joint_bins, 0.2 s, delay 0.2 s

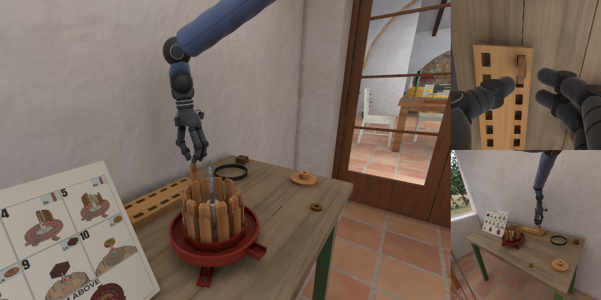R joints 90 52 -121 79 -61 8 -39, 781 -538 153, -6 2 -100, -92 38 7, 26, tips 0 -25 176, 15 24 178, -15 24 178. Torso joints 927. Base. Camera 427 132 418, 30 -90 -31, -95 -30 -5

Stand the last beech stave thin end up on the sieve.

128 128 128 127 128 128 128 44 128 128 128 128 128 128 128 128 128 128 128 128 128
